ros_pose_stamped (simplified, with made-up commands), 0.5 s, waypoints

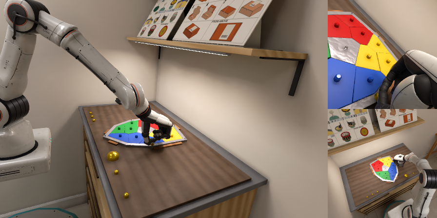R 606 -183 33, 5 1 -100, 96 29 4, 0, tips 25 59 152, 27 73 154, 9 62 101, -14 58 90, -30 56 81. Base. Camera 254 -886 482, 46 83 -33, 89 -45 9
pose: {position: {x: 0.6061, y: -0.1834, z: 0.0333}, orientation: {x: 0.595, y: 0.803, z: 0.015, w: 0.017}}
gripper: {position: 0.0000}
thumb: {thumb_x: 0.0245, thumb_y: 0.0587, thumb_z: 0.1517}
index: {index_x: 0.0271, index_y: 0.0727, index_z: 0.1540}
middle: {middle_x: 0.0092, middle_y: 0.0615, middle_z: 0.1015}
ring: {ring_x: -0.0138, ring_y: 0.0575, ring_z: 0.0903}
little: {little_x: -0.0302, little_y: 0.0556, little_z: 0.0814}
base: {forward: 0.0000, left: 0.0000, turn_left: 0.000}

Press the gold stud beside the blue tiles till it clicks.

pose: {position: {x: 0.6031, y: -0.1821, z: 0.0137}, orientation: {x: 0.594, y: 0.804, z: 0.013, w: 0.014}}
thumb: {thumb_x: 0.0295, thumb_y: 0.0858, thumb_z: 0.1363}
index: {index_x: 0.0331, index_y: 0.0468, index_z: 0.1367}
middle: {middle_x: 0.0093, middle_y: 0.0617, middle_z: 0.0930}
ring: {ring_x: -0.0146, ring_y: 0.0586, ring_z: 0.0825}
little: {little_x: -0.0297, little_y: 0.0575, little_z: 0.0747}
base: {forward: -0.0001, left: 0.0000, turn_left: 0.000}
